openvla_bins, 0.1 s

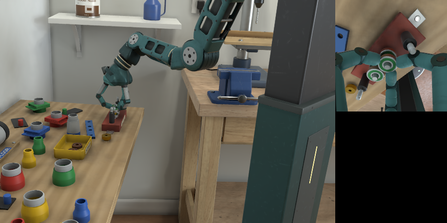R -177 -10 1373, -6 94 32, 99 0 16, 22, tips 0 -27 137, 14 8 136, -13 7 136. Base. Camera 501, 6 -94 -33

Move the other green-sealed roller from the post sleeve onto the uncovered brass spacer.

128 128 128 128 128 128 12 128 128 128 129 128 128 128 128 128 128 128 128
